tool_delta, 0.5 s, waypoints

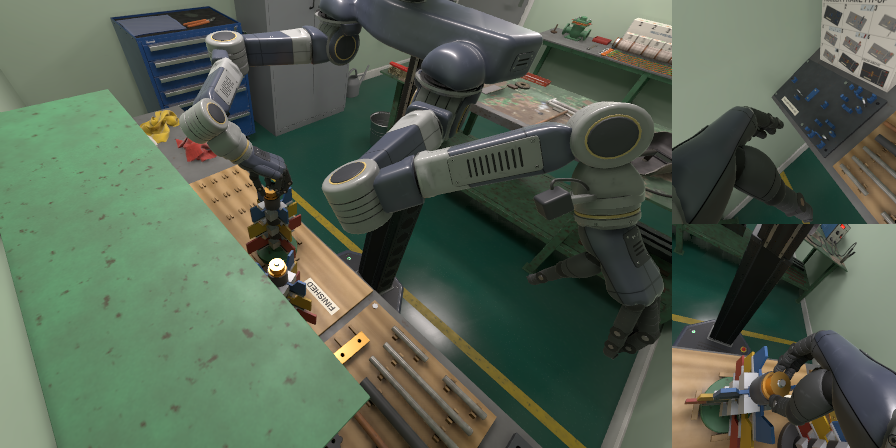R -126 531 594, 0 100 0, 97 0 26, 23, tips 14 26 124, 24 64 125, 7 65 126, -10 40 60, -21 39 54. L 353 369 199, 0 100 0, -52 0 86, 96, tips 15 12 123, 21 -106 124, 4 -106 125, -13 -107 122, -28 -104 102. Base. Camera 791, 5 74 68, 100 -7 0

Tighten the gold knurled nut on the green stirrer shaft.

R500499501500500618486t504526491i498487496m499485494r500502496l500502497 L500500500500500500500 B500500500
